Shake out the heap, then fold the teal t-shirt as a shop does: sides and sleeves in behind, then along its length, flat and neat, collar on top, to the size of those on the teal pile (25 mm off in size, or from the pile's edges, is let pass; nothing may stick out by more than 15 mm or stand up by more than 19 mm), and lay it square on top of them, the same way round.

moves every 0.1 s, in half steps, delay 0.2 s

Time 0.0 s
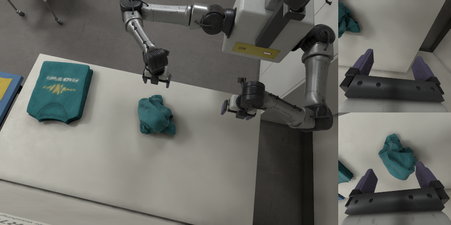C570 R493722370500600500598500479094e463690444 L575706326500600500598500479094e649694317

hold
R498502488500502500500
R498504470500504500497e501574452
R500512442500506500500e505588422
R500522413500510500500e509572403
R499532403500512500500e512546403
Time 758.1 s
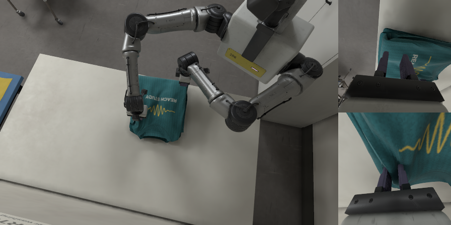C570 R469764341501600500599499486016e470686416 L527746383500600500485500401030e575692318

R504500499500500500495
hold
hold
hold
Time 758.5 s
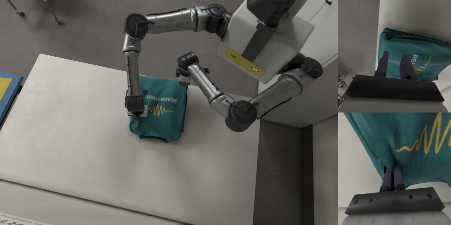C570 R470764341501600500599499486004e470686416 L527746383500600500485500401030e575692318

hold
R502500499500500500490
hold
R500500500
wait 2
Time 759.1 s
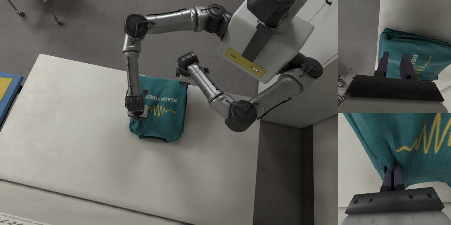C570 R470764341501600500599499486004e470686416 L527746383500600500485500401030e575692318

hold
R500498500
R498494501e502488499
R498488501e502486499
R497486500e501488502
R496486501e500494506
R496484501
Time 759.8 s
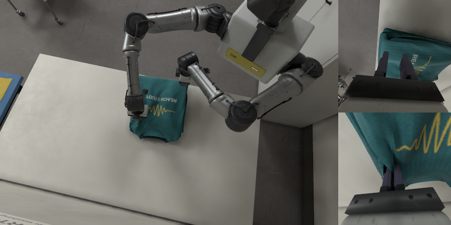C570 R470763341500600500599500486004e470684416 L527746383500600500485500401030e575692318

R496484501
R497484500500500503500
R497486500
R497488500
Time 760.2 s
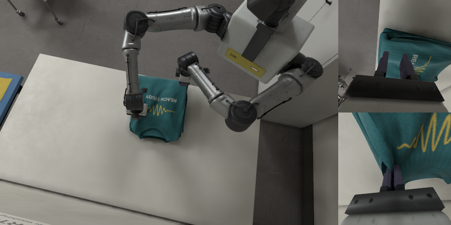C570 R469760341501600500599499486004e470683417 L527746383500600500485500401030e575692318

R497492500
R499494498
hold
R500498500
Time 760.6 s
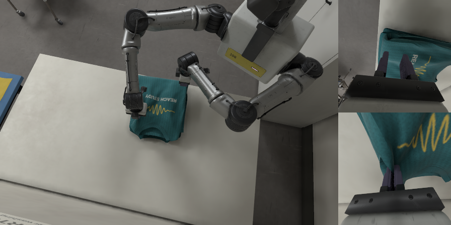C570 R469757341499600500599501486004e470682418 L527746383500600500485500401030e575692318

hold
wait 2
R503500500
R504500499
R509498498501500504500
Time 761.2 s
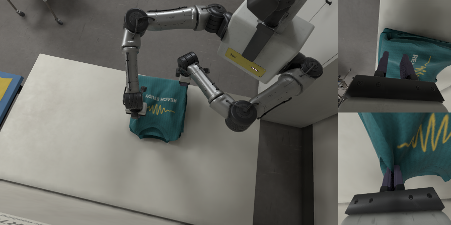C570 R469757341499600500599501486004e470682418 L527746383500600500485500401030e575692318

R513498497501500507500
R514498498501500507500
R514500498501502507500
R514498498501502507500
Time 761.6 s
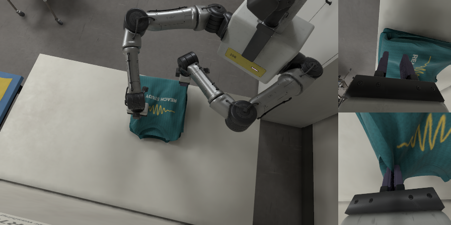C570 R471756341497600500599503486004e470681417 L527746383500600500485500401030e575692318

R514498498501500507500
R513498497502500506500
R513498497502500506500
R513498497500500506500
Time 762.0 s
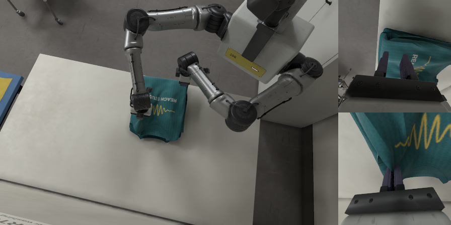C570 R474756341491600501599509485004e471679416 L527746383500600500485500401030e575692318

R512498498500500506500
R507500499
R506500500501500502500
hold
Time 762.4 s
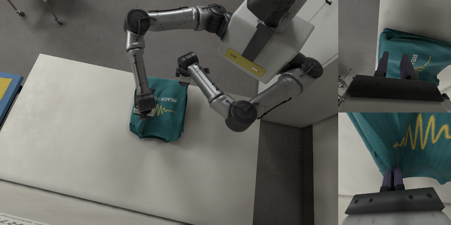C570 R476756340488599501598512485004e472678414 L527746383500600500485500401030e575692318

hold
hold
hold
R500500500499500496500
R500502500498500491500
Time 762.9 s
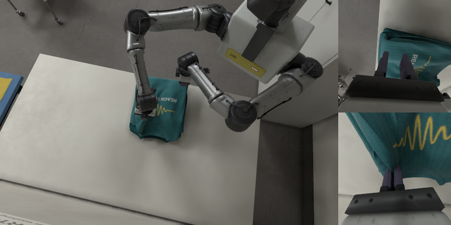C570 R477756340487599502598514485004e472678413 L527746383500600500485500401030e575692318

R500504500497500484500
R500506500496500477500
R500508500496500474500
R500508500496500474500e493520514
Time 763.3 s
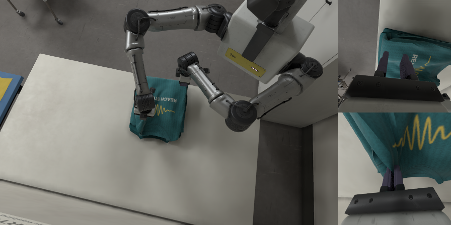C570 R477756340493600501599507485004e471680415 L527746383500600500485500401030e575692318

R497508500496500474500e495518510
R497506500495500473500
R496506501495500473500
R496506501496500474500
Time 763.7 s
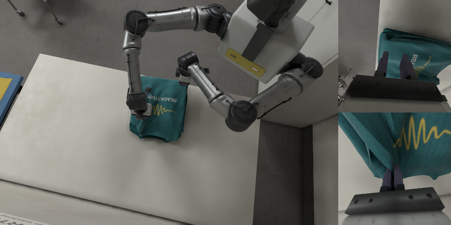C570 R477758340512599498598488485004e470684418 L527746383500600500485500401030e575692318

R496508501496500474500
R494508500495500473500
R493508501495500473500
R491508502496500474500
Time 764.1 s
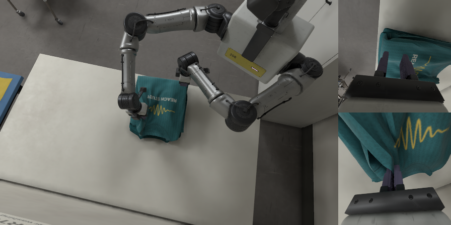C570 R476759340529596496595471486004e469690420 L527746383500600500485500401030e575692318

R488508502496500474500
R486508502496500474500
R484508503496500474500
R481506503496500474500
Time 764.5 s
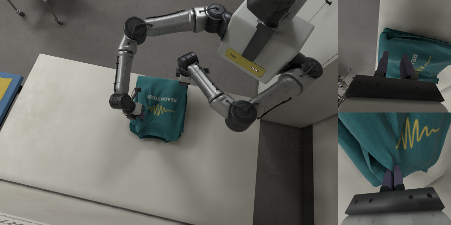C570 R474761340549587493586450487004e468697420 L527746383500600500485500401030e575692318

R480506504496500477500
R480506504497500481500
R483504501498500486500
R490502501499500490500
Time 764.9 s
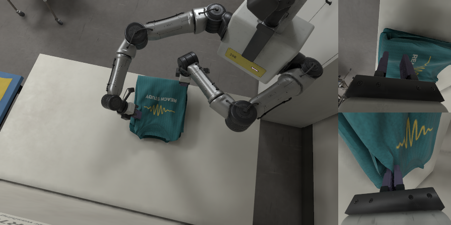C570 R470762341564576490575435489004e469703418 L527746383500600500485500401030e575692318

hold
hold
hold
R499500498
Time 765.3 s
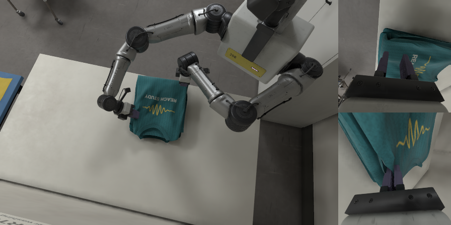C570 R468763341570571490570429490004e470706416 L527746383500600500485500401030e575692318

hold
R497500500
hold
R497500500
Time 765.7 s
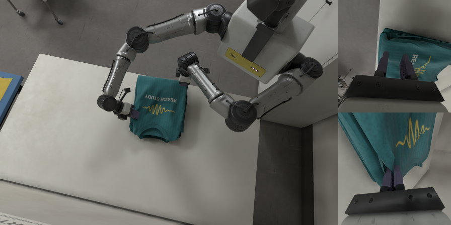C570 R467763341570571490570429490004e470706416 L527746383500600500485500401030e575692318

R497502500500500500514
R498500501500500500505e499494496
R500498500500500500509
R502496499
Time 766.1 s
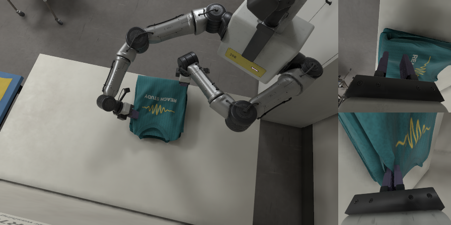C570 R467763341570571490570429490005e470706416 L527746383500600500485500401030e575692318

R504496499500500500508
hold
R503498500
R503498500
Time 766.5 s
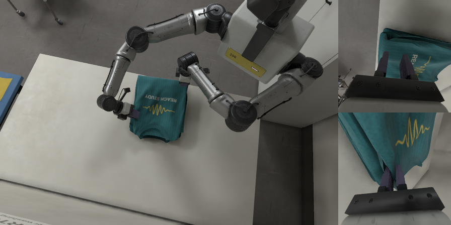C570 R467762341570571490570430490015e470705416 L527746383500600500485500401030e575692318

hold
R493500501500500503500
R481498503500500506500
R470496505502500512500
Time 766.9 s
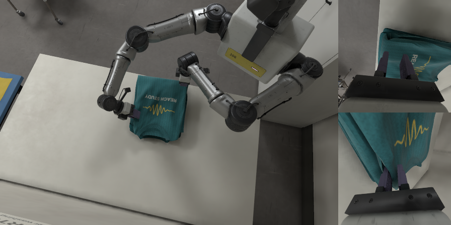C570 R468762341570571490570430490017e470705416 L527746383500600500485500401030e575692318

R463494506503500519500
R467492504503500521500
R477490504504500523500
R488490505504500523500
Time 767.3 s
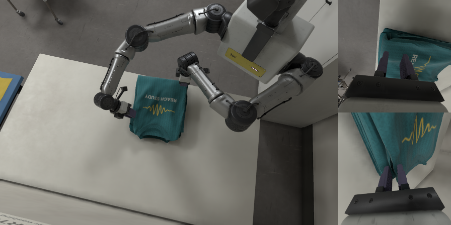C570 R461761342562578491577437489017e470703416 L527746383500600500485500401030e575692318

R497486505503500521500
R499486508503500521500
R501484510504500523500e497462521
R503482513504500523500
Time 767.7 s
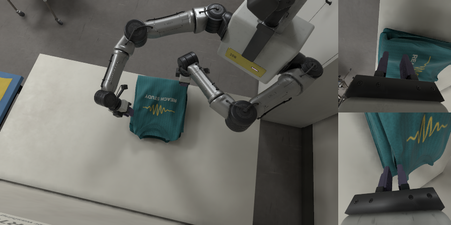C570 R459758343548587493586451488017e469698418 L527746383500600500485500401030e575692318

R506482513503500521500
R506482513503500521500
R506482516503500521500
R508482519504500523500
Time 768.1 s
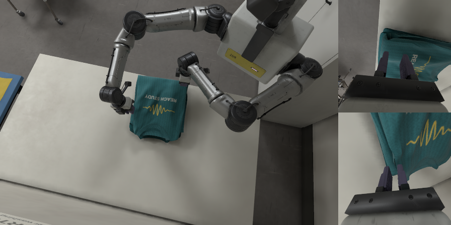C570 R460755346533594495593466487017e468691423 L527746383500600500485500401030e575692318

R511484525504500523500
R515482530504500520500
R518482530504500520500
R518482530504500520500
